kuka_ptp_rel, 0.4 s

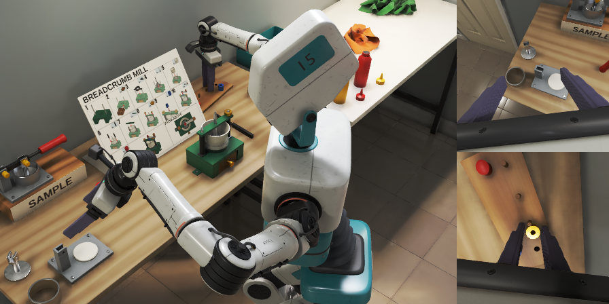R joints 106 66 -114 39 -79 89 -67, 443 -676 26, 0 0 -100, 63 -78 0, 31. L joints 144 55 -121 105 -86 68 45, 562 285 253, 65 -3 -76, -5 -100 0, 102. Torso joints 229. Base. Camera 73 1148 1231, 12 -76 -64, -99 -17 2

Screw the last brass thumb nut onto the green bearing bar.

R: PTP_REL {A1 2.22, A2 -0.28, A3 0.02, A4 -0.34, A5 -1.03, A6 2.04, A7 -0.07}
R: GRIP(12.9)
L: PTP_REL {A1 0.04, A2 0.14, A3 -0.01, A4 0.08, A5 -0.02, A6 0.00, A7 -0.04}
